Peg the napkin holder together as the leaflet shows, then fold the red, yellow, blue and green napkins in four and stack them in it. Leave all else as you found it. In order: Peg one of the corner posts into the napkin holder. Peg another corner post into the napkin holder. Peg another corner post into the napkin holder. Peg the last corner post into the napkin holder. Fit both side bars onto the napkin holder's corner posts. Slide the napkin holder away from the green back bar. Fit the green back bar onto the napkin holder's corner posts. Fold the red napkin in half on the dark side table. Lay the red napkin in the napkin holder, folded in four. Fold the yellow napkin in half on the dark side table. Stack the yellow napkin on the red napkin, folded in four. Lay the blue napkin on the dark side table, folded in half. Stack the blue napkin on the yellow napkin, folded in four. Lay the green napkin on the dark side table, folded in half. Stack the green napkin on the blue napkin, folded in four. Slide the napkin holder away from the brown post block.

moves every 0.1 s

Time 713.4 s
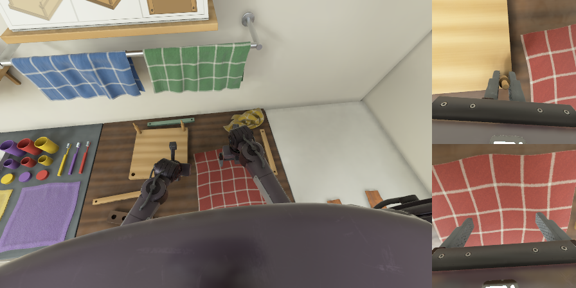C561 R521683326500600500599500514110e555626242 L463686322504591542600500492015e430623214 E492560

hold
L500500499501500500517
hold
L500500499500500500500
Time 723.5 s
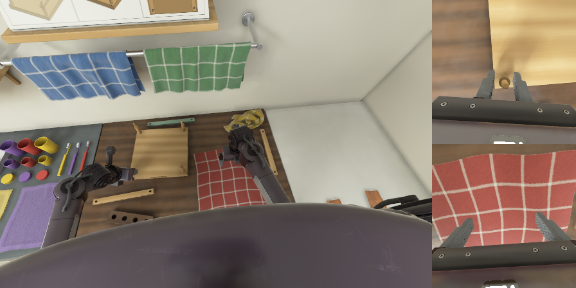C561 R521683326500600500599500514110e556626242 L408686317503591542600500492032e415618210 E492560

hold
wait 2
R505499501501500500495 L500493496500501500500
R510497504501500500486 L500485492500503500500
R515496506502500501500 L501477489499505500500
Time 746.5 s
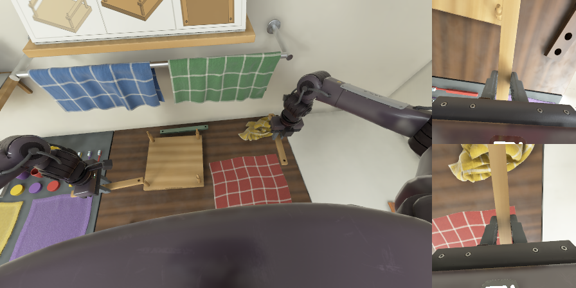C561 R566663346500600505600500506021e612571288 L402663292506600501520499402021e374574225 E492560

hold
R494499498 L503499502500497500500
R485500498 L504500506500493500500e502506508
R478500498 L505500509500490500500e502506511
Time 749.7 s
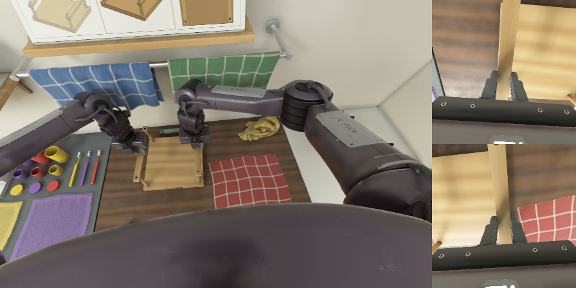C561 R481665335500600505600500507021e549576311 L424665329500600506600499507021e386576265 E492560

R499509499 L502507501
R501507499 L501506499
R501504499 L501504499
hold
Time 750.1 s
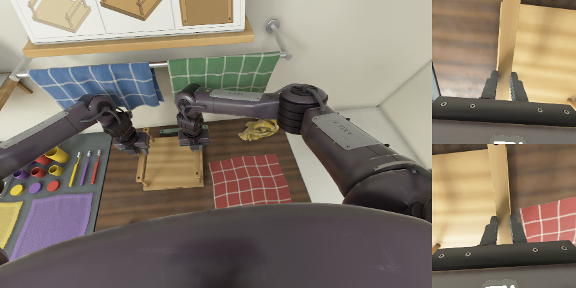C561 R480668335500600505600500507021e548578311 L424668330500600505600500508021e387577266 E492560

hold
hold
R501500499 L501500499
R501501499
R501501499500499500500 L501501499
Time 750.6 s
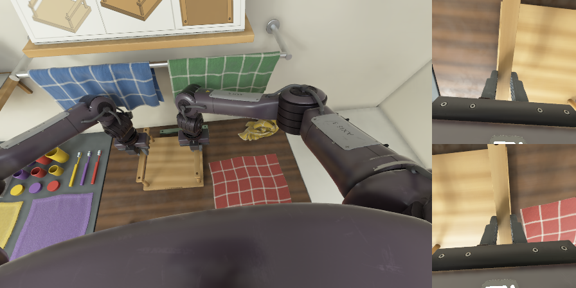C561 R480669335500600505600500507021e548578311 L424668330500600505600500508021e387578266 E492560

R501502499 L501502499
R501502499 L501503498
R501502498 L501502498
R502503499 L501502499
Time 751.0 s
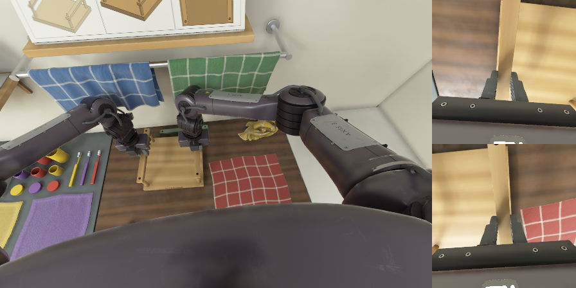C561 R480670335500600505600500508021e548578310 L424670330500600505600500508021e388578266 E492560

R502504499 L501503499
R501504499 L501504499
R501504499 L501504499
R501504499 L501504499
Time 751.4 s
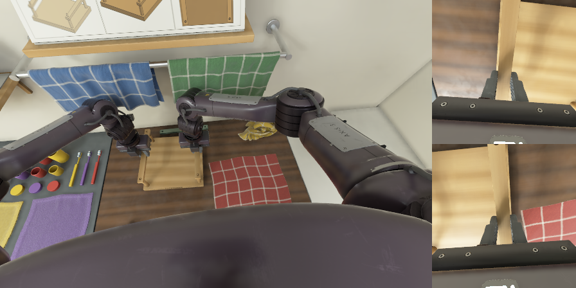C561 R480672335500600505600500508021e547579310 L424672330500600505600500508021e388579266 E492560

R501504499 L501504499
R501504499 L501505499
R501505499 L501505499
R501505499 L501504499
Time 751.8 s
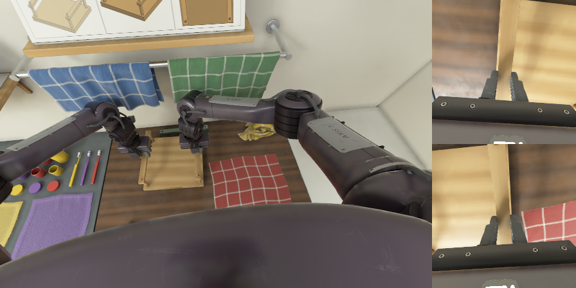C561 R480674335500600505600500508021e547580309 L424674330500600505600500508021e389580266 E492560

R501504499 L502504499
R501504499 L502504499
R502504499 L501503499
R501499499 L501499499
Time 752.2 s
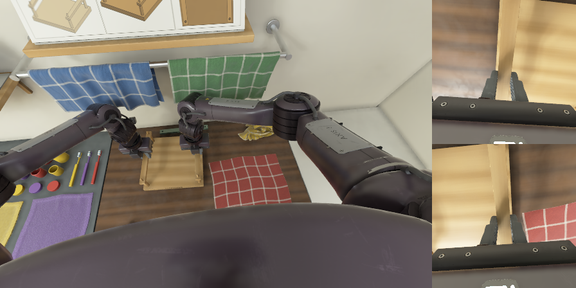C561 R480676335500600505600500508021e546581309 L424676330500600505600500508021e389581266 E492560

hold
hold
hold
hold
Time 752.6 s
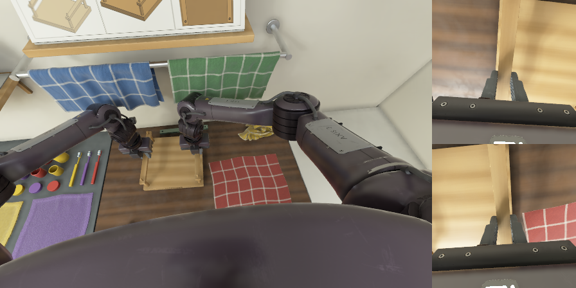C561 R480676335500600505600500508021e546581309 L425676330500600505600500508021e389581266 E492560

hold
hold
R502500499 L500500499
R502501499 L500501499
R501502499
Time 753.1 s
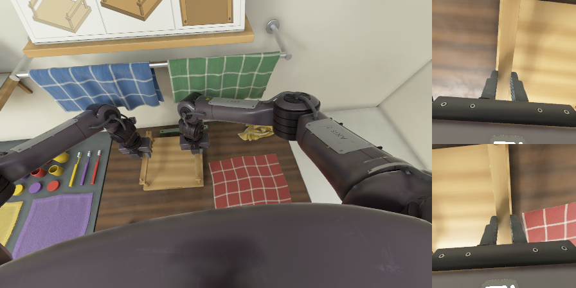C561 R480676335500600505600500508021e546581309 L424676330500600505600499508021e389581266 E492560

R501502499 L501502499
hold
hold
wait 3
R502502499500500500519 L500501499500500500519
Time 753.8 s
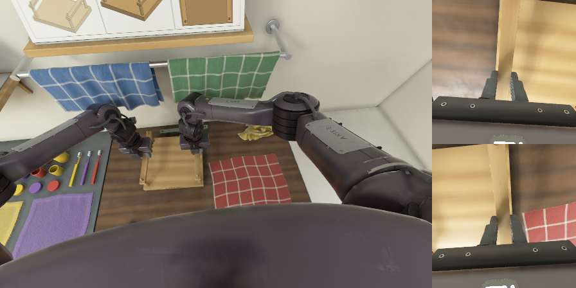C561 R480676335500600505600500508021e546581309 L424676330500600505600499508021e389581267 E492560

R502501499
hold
R501500499 L501500498
hold
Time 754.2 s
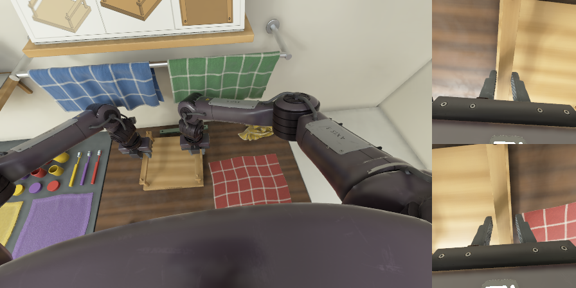C561 R480677335500600505600500508040e546581309 L424676330500600505600499508025e389581266 E492560

hold
L501499499
hold
hold
R501494499 L501494499
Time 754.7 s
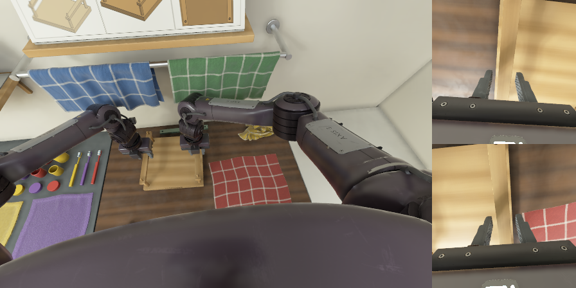C561 R480677335500600505600500508040e546581309 L424677330500600505600499508040e389581266 E492560

R501488499 L501488499
R501482499 L501481499
R502478498 L502477500500500500504
R508477496501500500500 L506478504502500500500
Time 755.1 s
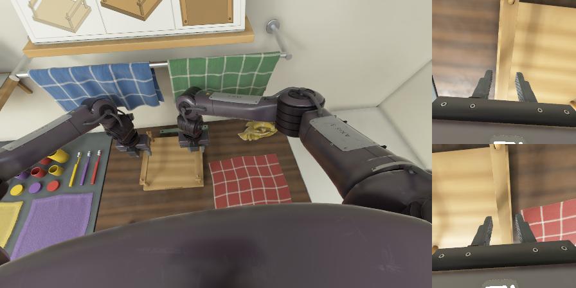C561 R480670334500600505600500508040e548579310 L425670330500600505600499508040e388578266 E492560

R514480494502499500500 L511483510504500501513
R521487490503499501500 L519491517506500501500
R528494486503499501503 L524498523508500501509
R531497485503498500500 L526502525508500501500
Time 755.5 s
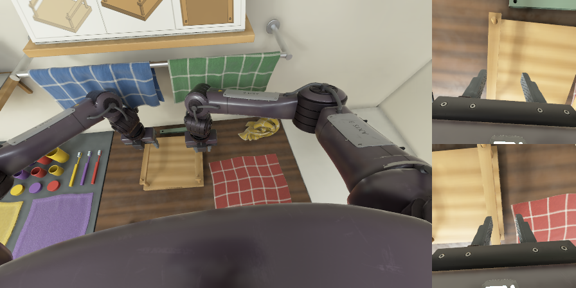C561 R489664331499600510600500509040e560577311 L432665337499599514600500508062e390579269 E492560

R531497485503498500504e531497498 L526503525508500501509
R530497485503498500500 L526503525509500501500
R530497485503499501500 L525502525510500501509
R531497485503499501500 L523504525509500501500e517504513
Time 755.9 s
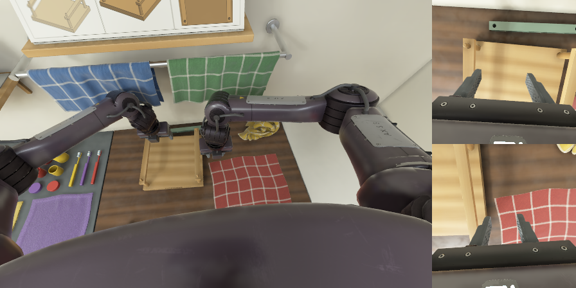C561 R501662325498599515599501512044e574576309 L442667349498596527600500508080e397582274 E492560

R531497485504498500500 L521506524509500501505e517503513
R530498487504499500500 L515509521507500501500
R529498488503500500500 L507513518505500500506
R528498489502500500500 L503516516503500500500
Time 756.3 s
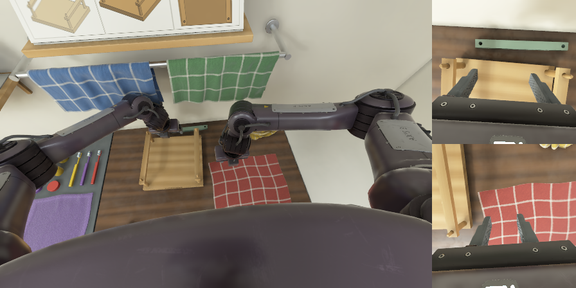C561 R513662320497598520599500513044e588575304 L448671358497593535600501508091e403584279 E492560

R528498489503500500500 L501518516503500500505
R528498489503500500500 L501518516504500500500
R528498488503500500500 L500517515504500500504
R527498489 L500516513503500500500
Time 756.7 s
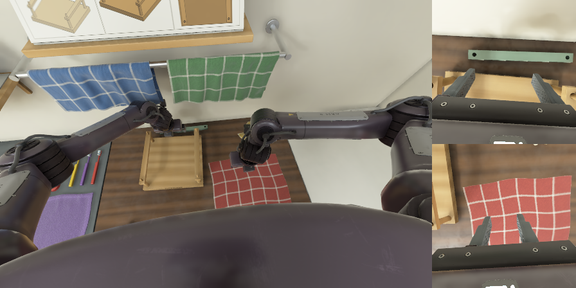C561 R527661315497597524599500513044e601573296 L449680367497591540600500508100e409587281 E492560

R525498490502500501500e525489481 L500516511502500500500
R520499492 L500514506
R515500494 L500510502501500500500
R510500495 L500506499
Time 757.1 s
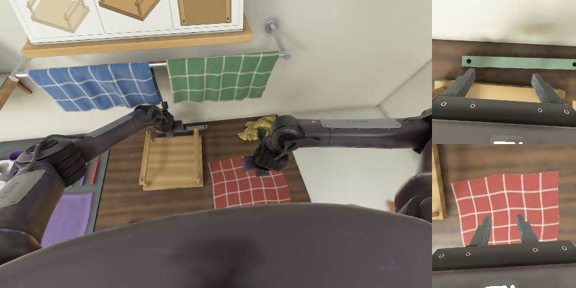C561 R536660311496596526599501513044e610569289 L449686370497591542600500508100e414589283 E492560

R506499496 L499504498
L499502498
R500500499
R500500499
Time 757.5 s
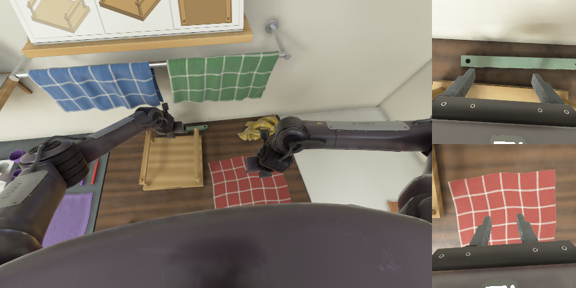C561 R538660311496596526599501514044e612569287 L449688370497591542600500508100e415590282 E492560

L500499499
hold
hold
R499499499
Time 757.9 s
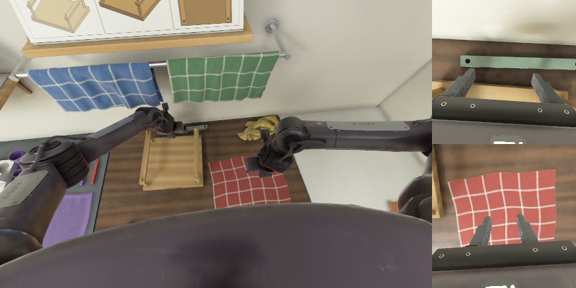C561 R538660311496597526599501514044e612569287 L449688370497591542600500508100e415590282 E492560

hold
R499499499 L499499499
hold
hold
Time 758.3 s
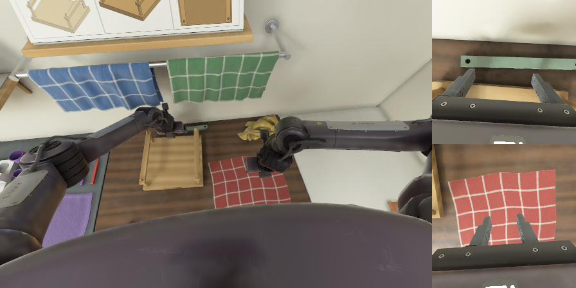C561 R537660311496597526599501513044e612569287 L449688370497591542600500508100e415590282 E492560

L499501498
L499503498
L500506498
L500508499
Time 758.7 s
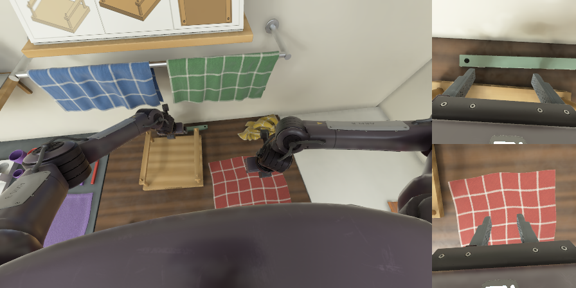C561 R537660311496597526599501513044e612569287 L449690370497591542600500508100e416591282 E492560

L500509499
L499508498
L500506497
L500503495
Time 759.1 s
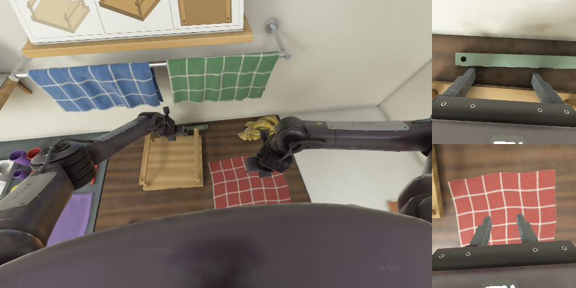C561 R537660311496597526599501514044e612569287 L449693370497591542600500508100e418592282 E492560

L500500494
L499499493
L499500492
R499499498 L500500489
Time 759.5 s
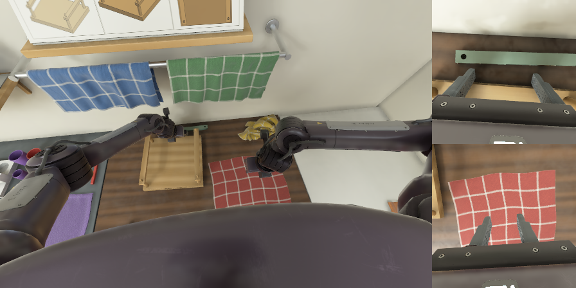C561 R537660310496597526599501513044e612569287 L449693368497590543600500508100e416593281 E492560

L500501485500499500500
L501501483499498500500e495500497
L501501484e497499499
L501501486499498500500
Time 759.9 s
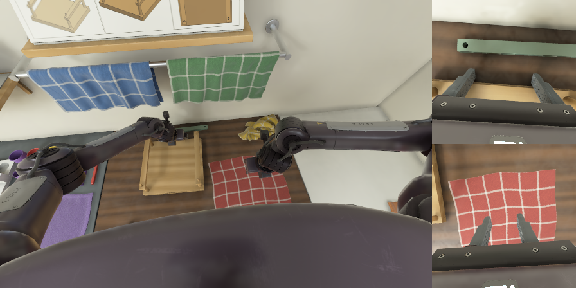C561 R537660310496597526599501513044e612569287 L449693363496590543600500509100e412592279 E492560

L501501486
L501501485499498500500
L501501484
L501501484500498499500
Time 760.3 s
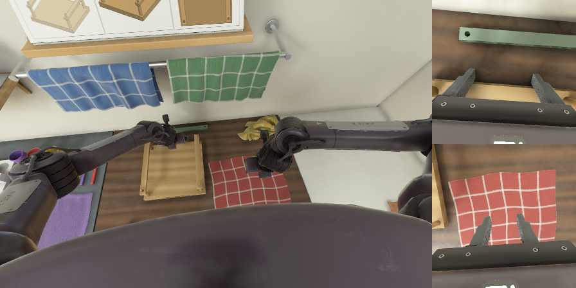C561 R537660310496597526599501514044e612569287 L450693359495590542599501511100e409593277 E492560

L501501485
L501502485499498499500
L501502485
L502502484
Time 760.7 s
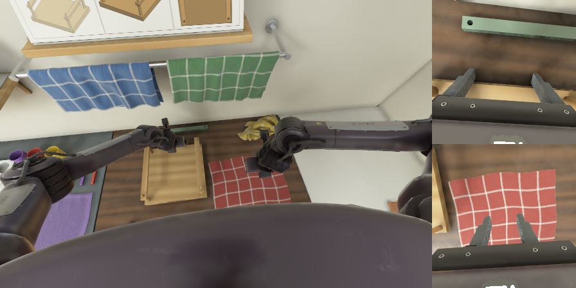C561 R537660310496597526599501513044e612569287 L450693354494590543599500513100e407593274 E492560

L502502484
L502502484
L502502484
L502502484
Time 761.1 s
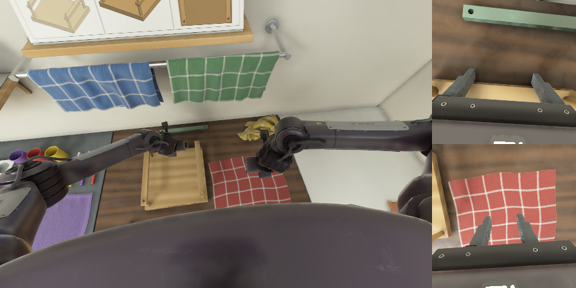C561 R537660311496597526599501513044e612569287 L451693349494590543599500514100e404594272 E492560

L502502484e497499498
L502502484
L502502484
L502502485
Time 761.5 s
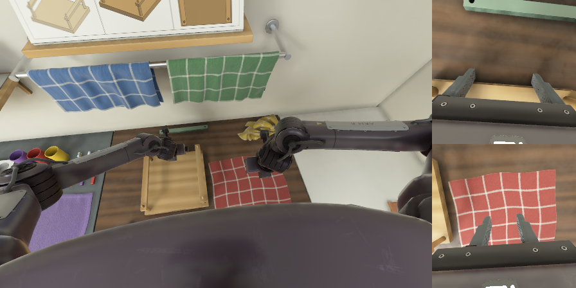C561 R537660311496597526599501513044e612569287 L451693344494590543599500514100e402593270 E492560

L501502487
L501502490
L500502492
hold
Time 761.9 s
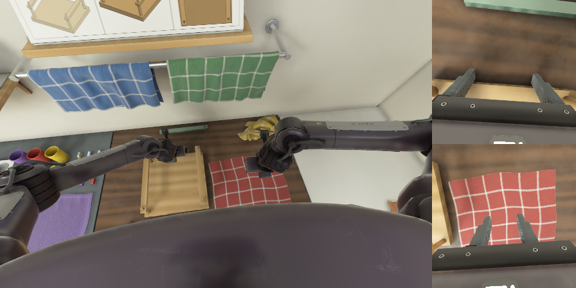C561 R537661310496597526599501513044e612569287 L452693343494590543599500514100e401594269 E492560

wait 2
L500501496
L500499499
L499496503
L499493509
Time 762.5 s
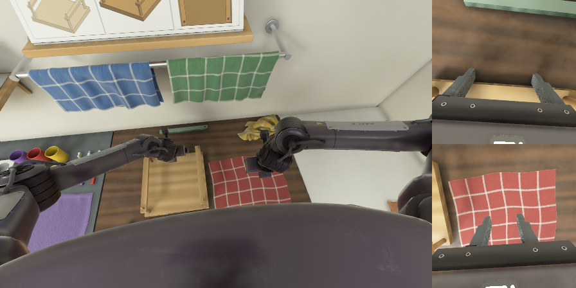C561 R537660311496597526599501514044e612569288 L452693343494591542599500514100e401594270 E492560

L500492516
L502493520501500500500
L503494524
L506494527501500501500e519498517
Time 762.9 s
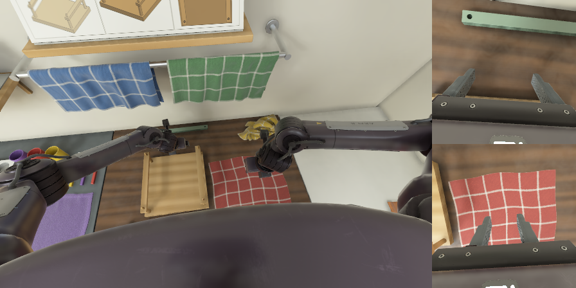C561 R537660311496597526599501513044e612569288 L452690353494590543599500514100e405593274 E492560

L507495528502500501500e522497518
L507495529
L506496529502500500500
L506495528
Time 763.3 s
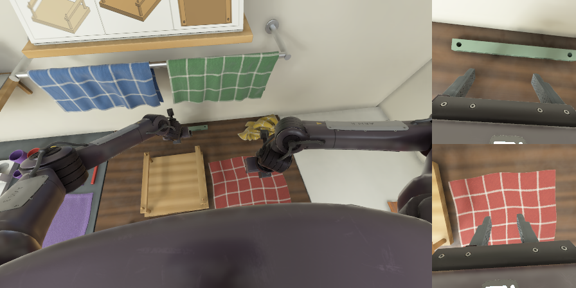C561 R537661311496597526599501513044e611569288 L455688366494589545599500514100e415592281 E492560

L506495528502500500500
L506496527
L504500520
L502504513501500500500
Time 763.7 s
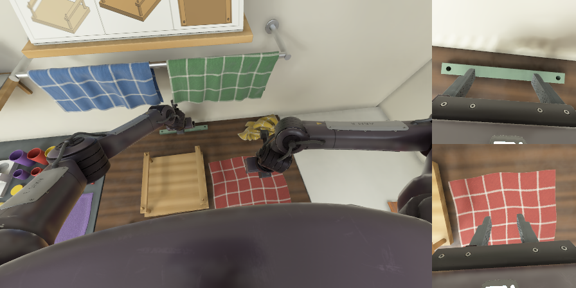C561 R537661311496597526599501513044e611569287 L458687377494589546599500514100e426592286 E492560

L500507507
L499507503
L498506500
L499503500
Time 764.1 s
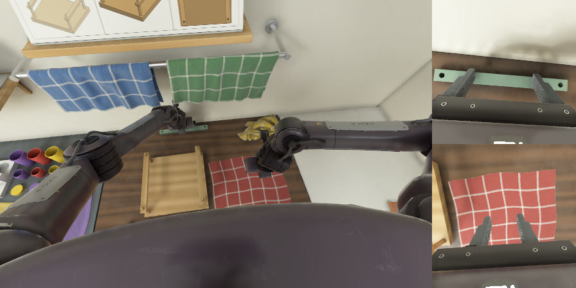C561 R537661311496597526599501513044e611569287 L458691380493588546599500514100e432592287 E492560

hold
L499499498
hold
L499499498
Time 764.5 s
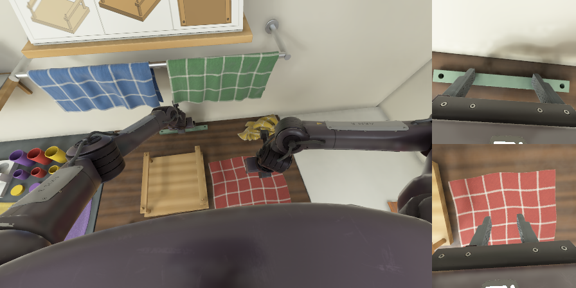C561 R537661311496597526599501513044e611569287 L458691380493588546599500514100e433592287 E492560

hold
hold
L499499498
L499501498
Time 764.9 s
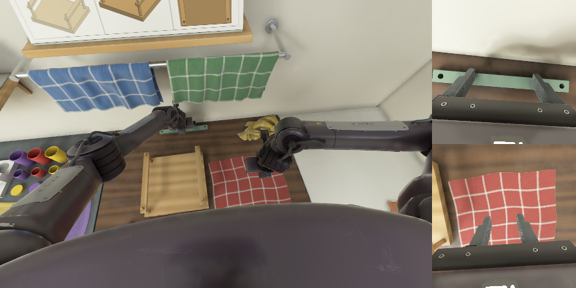C561 R537661311496597526599501513044e611569287 L458692381493588547599500514100e434592287 E492560

L499502498
L499502498
L499503498
L499504498
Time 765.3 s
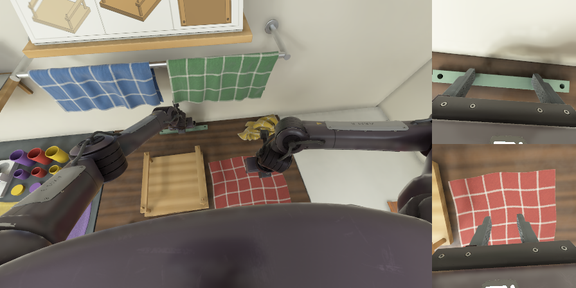C561 R537661311496596526599501513044e611569288 L458692381493588547599500514100e435593288 E492560

hold
hold
hold
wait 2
L498504495
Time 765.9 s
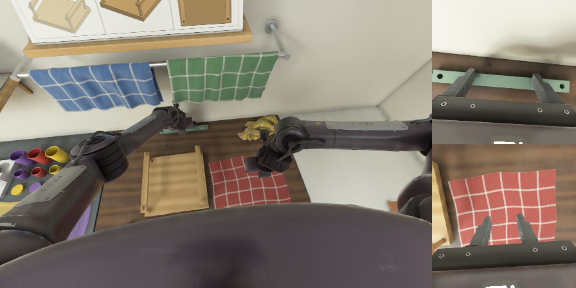C561 R537661311496596526599501513044e611569288 L458692381493588547599500514100e435593288 E492560

L497504492
L496504487
L495505483
R499499498 L495505482e487501496
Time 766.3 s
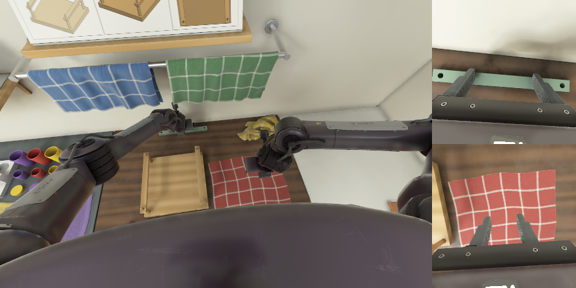C561 R537661311496597526599501514044e611569288 L457692378493588548599500514100e428593285 E492560

L495505482
L495505484
L495505485
L496505484
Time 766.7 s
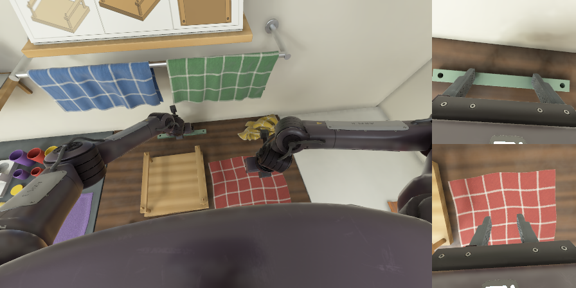C561 R537660311496597526599501514044e611569288 L456692373493588548599500514100e422593284 E492560

L495504483
L495504483
L495504484
L495504484
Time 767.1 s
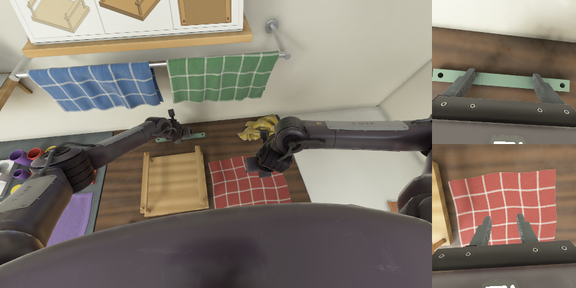C561 R537660311496597526599501513044e611569288 L455692367493588547599500514100e416594281 E492560

L496504484
L496504484
L496504484
L496504485
